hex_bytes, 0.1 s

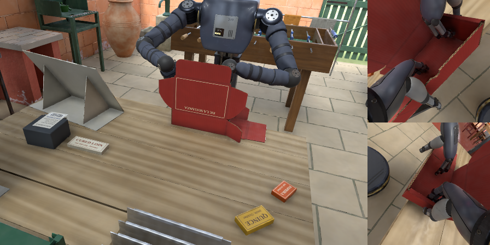R 6 602 1118, -19 98 7, 92 20 -33, 8, tips 15 36 124, 21 58 124, 5 59 124, -12 59 120, -28 59 109. L 178 617 1121, 7 99 12, 52 -14 84, 94, tips 15 8 124, 21 -101 126, 4 -101 125, -12 -101 121, -28 -100 105. Base. Camera 1422, 3 52 85, 100 -5 0

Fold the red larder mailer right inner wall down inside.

800800800800800800D9E8007EA8027FA81B80180081A8038008188018018198008008008008008008002D1800800800800800800800800800800800800800800800800800800
